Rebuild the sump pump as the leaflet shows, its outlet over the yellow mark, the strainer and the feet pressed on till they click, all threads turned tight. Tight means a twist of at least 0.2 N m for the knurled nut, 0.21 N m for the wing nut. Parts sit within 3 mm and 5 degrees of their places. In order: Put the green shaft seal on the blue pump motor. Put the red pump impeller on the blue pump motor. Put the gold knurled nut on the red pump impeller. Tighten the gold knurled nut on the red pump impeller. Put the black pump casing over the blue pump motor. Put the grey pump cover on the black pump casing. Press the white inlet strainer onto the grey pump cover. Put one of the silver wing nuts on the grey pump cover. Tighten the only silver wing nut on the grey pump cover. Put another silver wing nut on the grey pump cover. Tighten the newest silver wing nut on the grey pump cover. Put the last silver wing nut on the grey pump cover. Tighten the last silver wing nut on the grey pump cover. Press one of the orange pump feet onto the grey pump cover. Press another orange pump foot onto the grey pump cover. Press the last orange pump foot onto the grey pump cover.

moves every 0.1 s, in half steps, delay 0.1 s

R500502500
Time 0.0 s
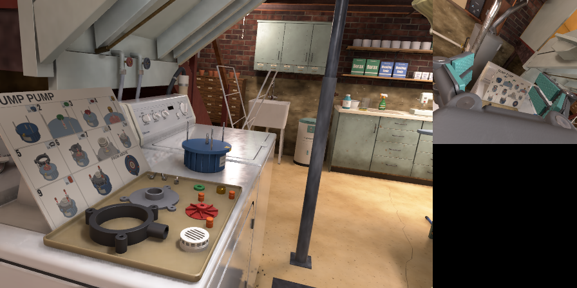C514 R476463336411513544539471587112e541384405

R500504500
R500512500e503506503
R502522499e503518503
R500530500e503526503
R500538500e503532501
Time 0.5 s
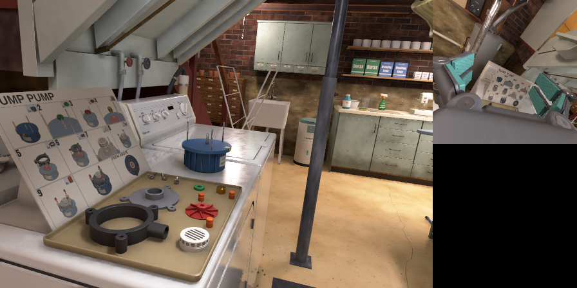C514 R476466336411513544539471587112e541388405

R500548500e500538500
R500552500e499542498
R500546500e503540501
R502544499e503540503
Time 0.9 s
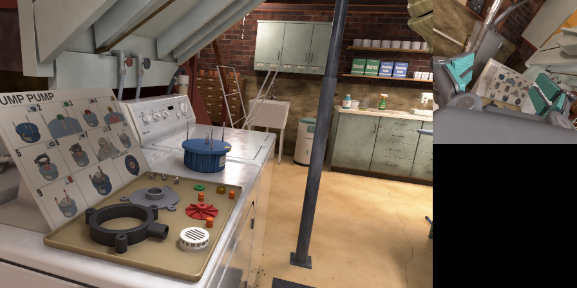C514 R476477336411513544539471587112e540398405

R502542499e503538503
R500542500e503538501
R499544498e503538501
R500542500e503538503
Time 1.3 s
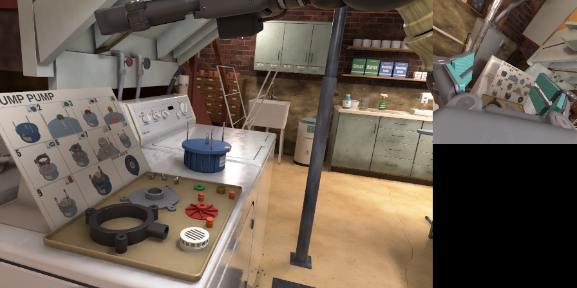C514 R476486336411513544539471587112e540407405

R500542500e503538503
R500540500e503536503
R502544499e503538501
R502542499e503536503
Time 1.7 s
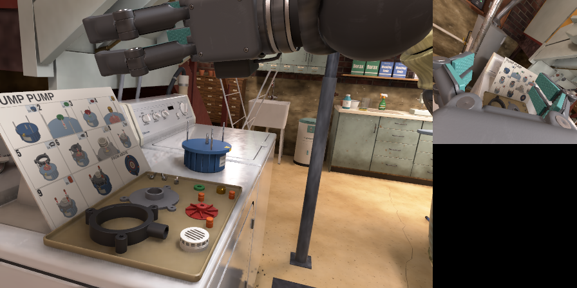C514 R476495336411513544539471587112e540416405

R500542500e503538503
R500542500e503538503
R500544500e503538501
R500540500e505536502
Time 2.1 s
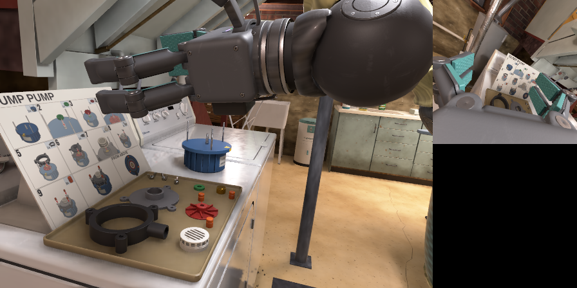C514 R476503336411513544539471587112e540423405

R500540500e503538503
R502542499e503538503
R500542500e503538501
R500542500e503536501
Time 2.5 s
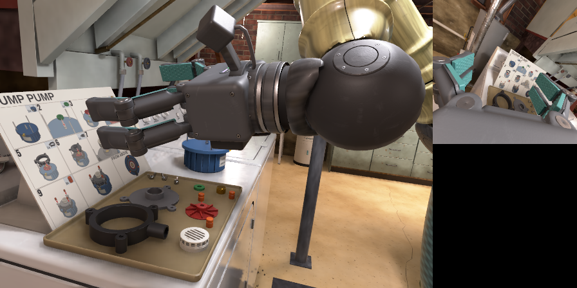C514 R476513336411513544539471587112e540434405

R500542500e503536501
R500540500e505536502
R500532500e508534506
R502522499e509526507
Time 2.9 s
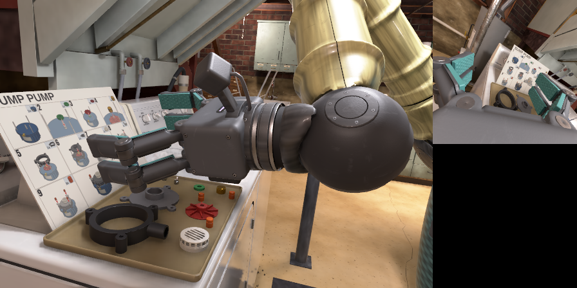C514 R476521336411513544539471587112e541442405

R502514499
R500506500
hold
hold
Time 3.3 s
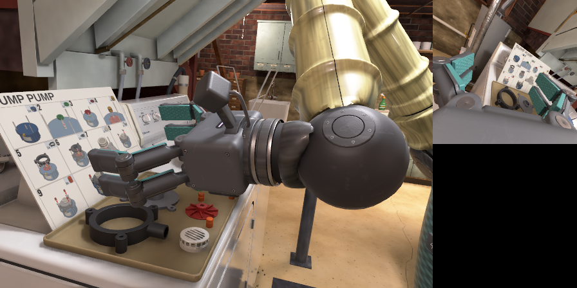C514 R476523336411513544539471587112e541444406

hold
R508488518491500493500e536466519
R516470541484502484500e554450557
R528446562476504479500e550462612
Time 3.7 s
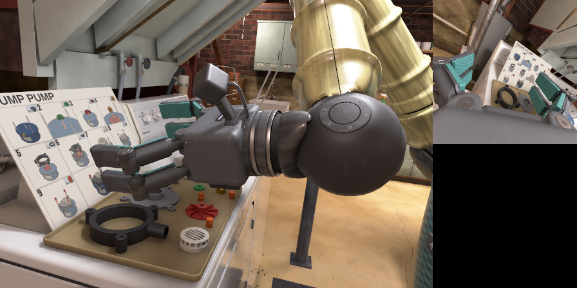C514 R477521338412518544539473588112e544441407

R532440578469506471500
R530436585465508468500
R533432584465510468500
R535430581467512467500
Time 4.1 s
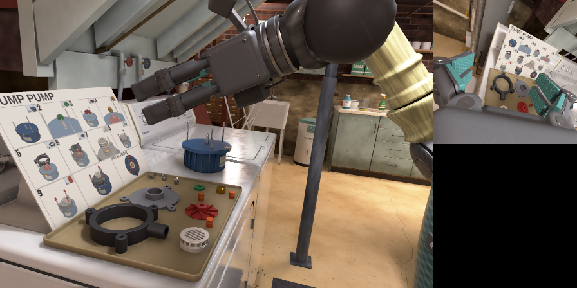C514 R484507355421545541539486591112e554436436

R533432582469514466500
R532432584469514466500
R533436582472514468500e544528601
R528446567477514472500e532524574
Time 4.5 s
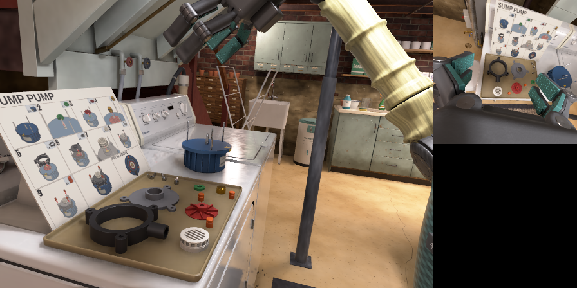C514 R491491374439572533545497589112e565439465

R518460547484512478500e523516547
R509478525492506488500
R503494509
R501500504
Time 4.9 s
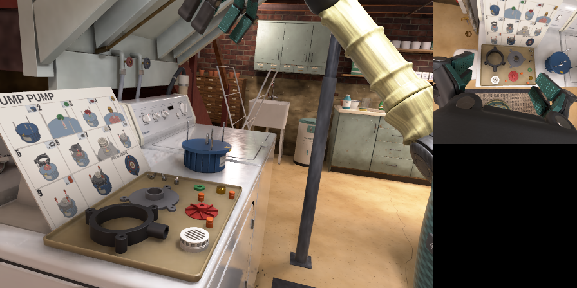C514 R495484383450582528550501587112e571444477

hold
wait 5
R501504497
hold
hold
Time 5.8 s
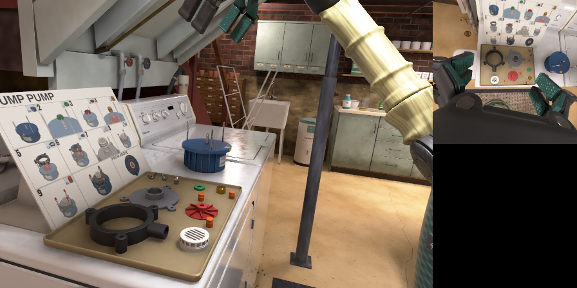C514 R495484383450582529550500587112e571444477

hold
R499520515500500500463
R497542535500498500500
R496562554
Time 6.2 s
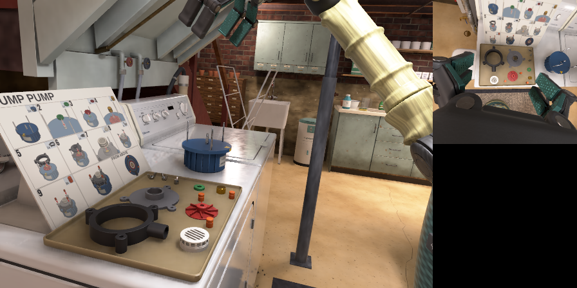C514 R495487385450582529550500587108e571444478

R496574567500496500500
R497580571499494498500
R497582571e514560571
R496584573499496498500e514564569
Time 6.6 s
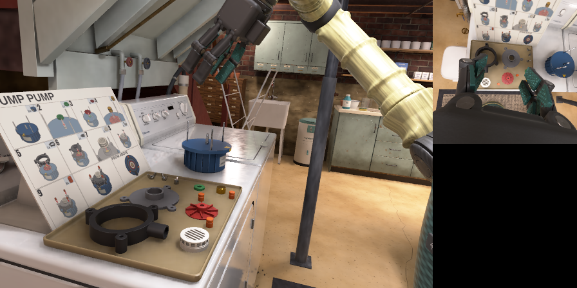C514 R494503400450582527547500588075e574454492

R496584573500496500500e521562567
R498582573500496500500e526562563
R497580571500496500500e527564560
R495582572499496498500
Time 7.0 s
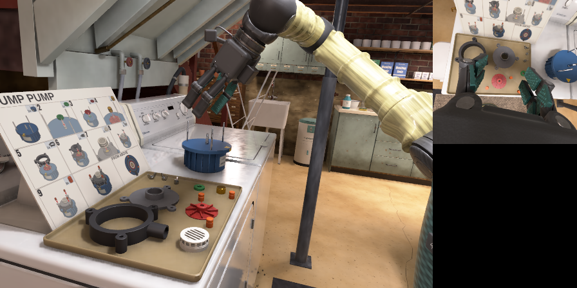C514 R493521416449582525544500590075e578468507

R495584572499494498500
R498584573
R498582573500496500500
R495582572500496500500
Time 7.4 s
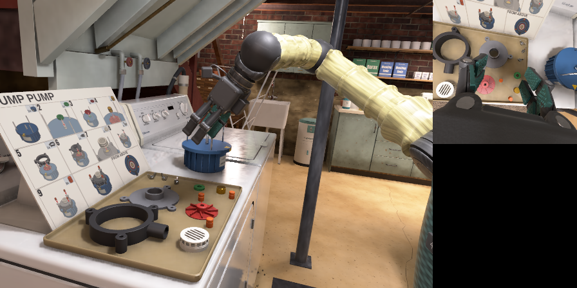C514 R492539433449583523541500591075e585483519

R495582572500496500500
R497582569500496500500
R499580564500496500500
R500572542e528552524
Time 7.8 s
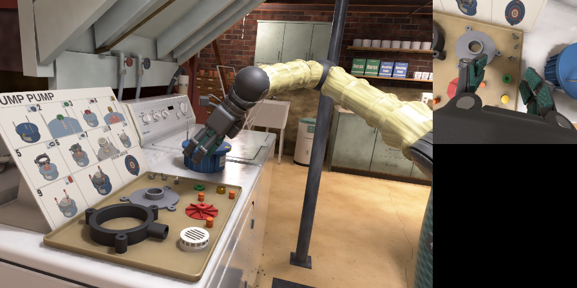C514 R491557449449583521538500592075e594498529

R498558520501498502500
R499542504
R502528499
R502514499
